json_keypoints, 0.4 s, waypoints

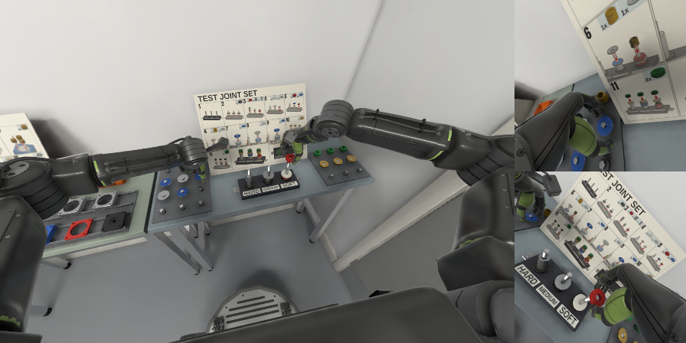R 501 -200 929, 0 -1 -100, 96 29 -1, 26, tips 15 25 124, 23 66 125, 6 67 125, -10 43 56, -22 42 51. L 567 131 829, 0 0 -100, -88 -48 0, 51, tips 15 -14 125, 24 -79 125, 7 -80 126, -10 -40 66, -21 -39 60. Base. Head -10 48. Camera 101 -14 1331, 66 -12 -75, -17 -98 0
{"right": {"points": [501.8, -198.7, 1048.5, 479.2, -207.0, 928.7, 523.7, -193.7, 928.4], "thumb": [15.0, 25.3, 124.1], "index": [23.5, 66.5, 125.1], "middle": [5.9, 66.9, 125.3], "ring": [-10.5, 42.5, 56.0], "little": [-21.8, 41.8, 51.1]}, "left": {"points": [567.3, 131.2, 948.7, 536.4, 114.1, 828.7, 598.4, 148.0, 828.7], "thumb": [15.2, -13.9, 124.6], "index": [23.8, -79.5, 125.4], "middle": [6.7, -79.5, 125.5], "ring": [-9.9, -40.2, 66.5], "little": [-21.4, -39.0, 59.7]}, "base": [0.0, 0.0, 0.000], "head": [-0.174, 0.839]}

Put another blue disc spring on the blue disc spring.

{"right": {"points": [501.9, -195.7, 1040.2, 486.9, -201.3, 920.3, 517.0, -192.3, 920.2], "thumb": [16.1, 39.9, 120.3], "index": [22.5, 59.4, 123.2], "middle": [5.8, 59.7, 123.0], "ring": [-10.7, 42.9, 55.8], "little": [-21.4, 41.7, 51.1]}, "left": {"points": [566.8, 130.6, 940.2, 536.3, 113.6, 820.1, 598.1, 147.4, 820.3], "thumb": [15.2, -14.2, 124.6], "index": [23.7, -78.8, 125.6], "middle": [6.8, -79.7, 125.6], "ring": [-10.0, -40.0, 66.9], "little": [-21.2, -39.1, 59.7]}, "base": [-0.1, -0.1, 0.000]}
